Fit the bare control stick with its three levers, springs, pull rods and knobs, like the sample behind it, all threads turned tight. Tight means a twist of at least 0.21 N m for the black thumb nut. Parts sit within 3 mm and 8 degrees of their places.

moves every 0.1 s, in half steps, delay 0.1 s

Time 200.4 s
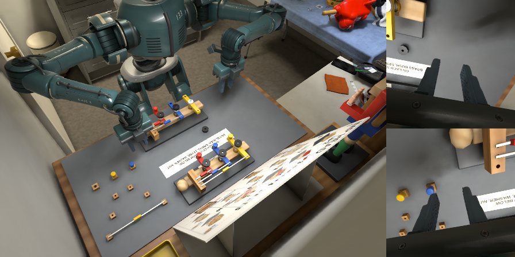C554 R461688367500600501582499557038e390624388 L541675428500600500582500557033e588633486

R464548460
R478540477
R491524489
hold
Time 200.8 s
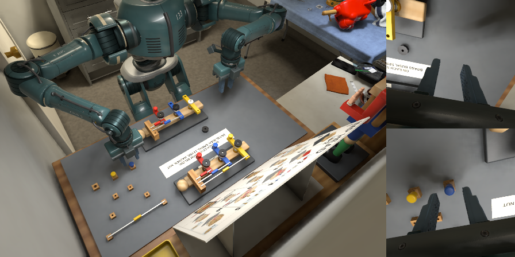C554 R454698360500600501582500557038e386628389 L541675428500600500582500557033e588633486

R500502500
hold
hold
R502508501
R502520501
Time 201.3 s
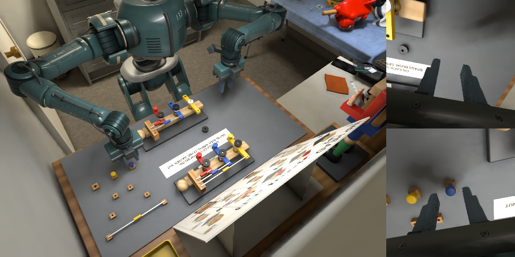C554 R454699360500600500582500557038e386629389 L541675428500600500582500557033e588633486

R500524500
R500522500
R500518500
R500514500
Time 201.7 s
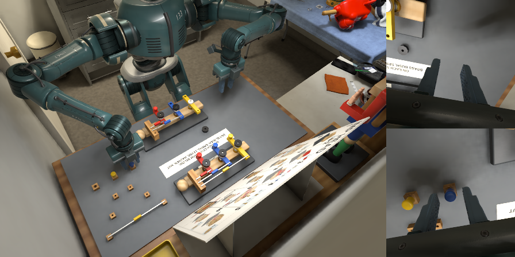C554 R454704360500600500582500557038e387630388 L541675428500600500582500557033e588633486

hold
R500502500
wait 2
R500500500500500500462
hold
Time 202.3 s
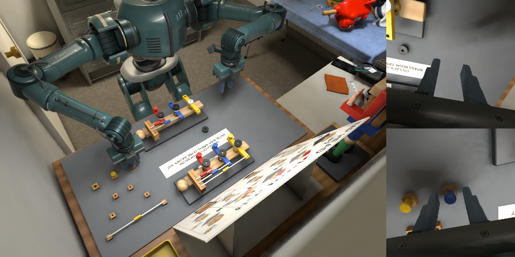C554 R454705360500600500582500557038e387631388 L541675428500600500582500557033e588633486

hold
hold
hold
hold
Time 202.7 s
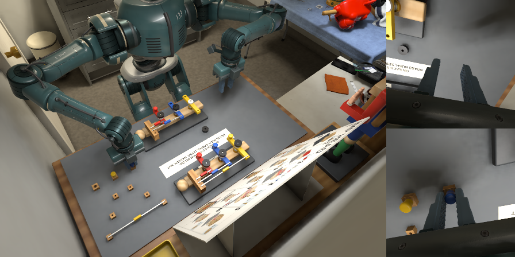C554 R454705360500600500582500557016e387631388 L541675428500600500582500557033e588633486

R500492500
R500472500
R504450507
R517434528
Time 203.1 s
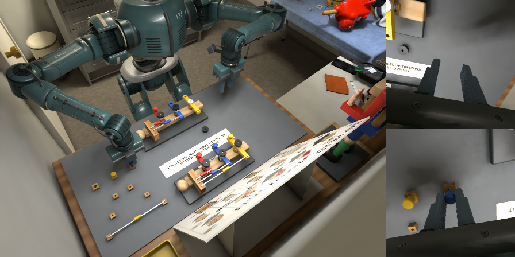C554 R454702360500600500582500557016e387630388 L541675428500600500582500557033e588633486

R527428550
R534428562
R538434570
R542440575
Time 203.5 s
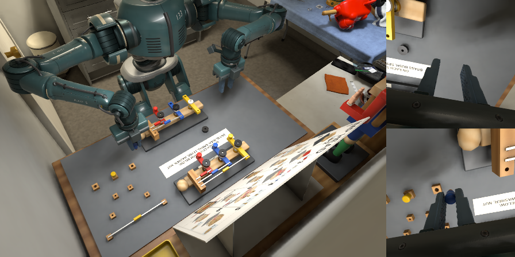C554 R459688369500600500582500557016e387626389 L541675428500600500582500557033e588633486

R545450578e531462495
R548462583e540458493
R549476588e547462491
R550490590502502499500e555466489
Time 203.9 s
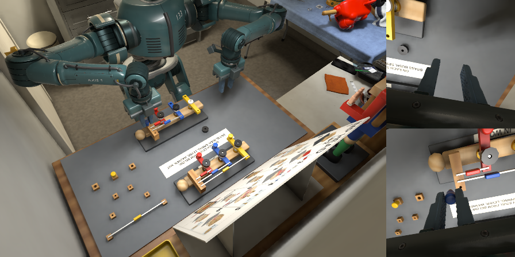C554 R470676388500600499582501557016e394618388 L541675428500600500582500557033e588633486

R550498590e567468491
R550502590e573464495
R551504588500500500500
R547508581
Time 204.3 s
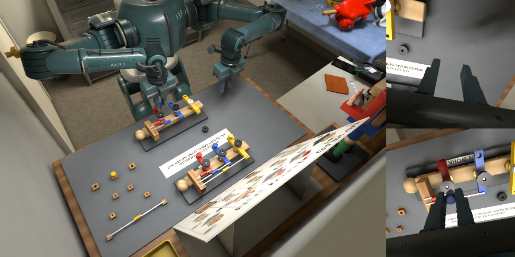C554 R480675408500600500583500556016e407610386 L541675428500600500582500557033e588633486

R538514568
R526522545
R514522523
hold
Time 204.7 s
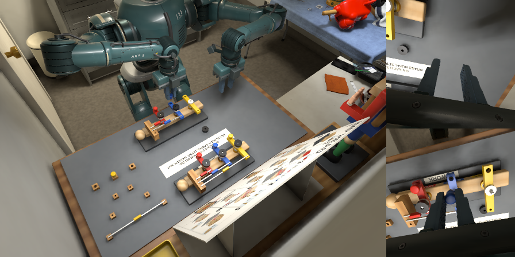C554 R488679420500600500583501556016e423606386 L541675428500600500582500557033e588633486

hold
R500500500
hold
R500502500
R498504501
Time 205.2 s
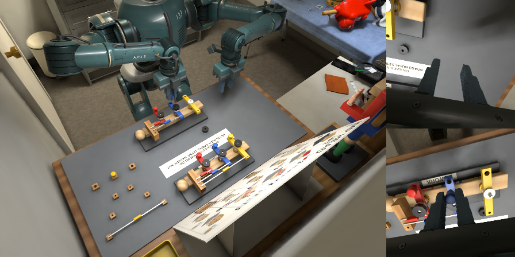C554 R488680421500600500583500556016e424606386 L541675428500600500582500557033e588633486

R496508505
R496510505
R496510505
R496510505
